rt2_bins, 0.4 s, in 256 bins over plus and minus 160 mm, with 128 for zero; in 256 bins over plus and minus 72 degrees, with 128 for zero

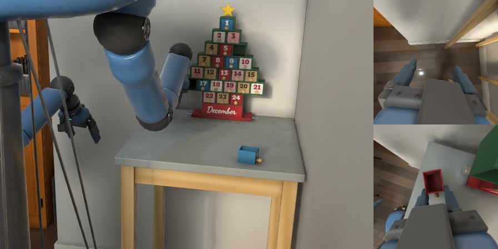R 713 -102 815, 37 29 -88, 61 -79 0, 40. L 549 149 713, 50 -5 -87, -9 -100 0, 94. Base. Camera -852 -652 1259, 91 28 -30, 30 -95 4

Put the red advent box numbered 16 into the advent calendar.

0 116 82 179 128 128 86 161 128 128 128 128 128 128 0 128 128 128
